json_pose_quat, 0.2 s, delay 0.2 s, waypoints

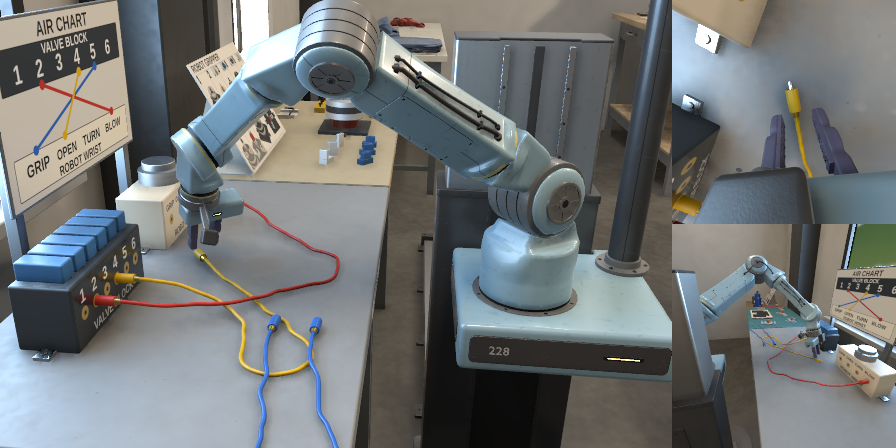R 32 -563 44, -25 -20 -95, -65 76 0, 29. Camera 1095 -186 524, -92 -11 -38, -12 99 0
{"arm": {"position": [0.032, -0.563, 0.044], "rotation": [0.152, 0.341, -0.926, 0.054], "gripper": 0.029}}

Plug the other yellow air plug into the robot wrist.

{"arm": {"position": [0.019, -0.568, 0.017], "rotation": [0.153, 0.339, -0.927, 0.054]}}
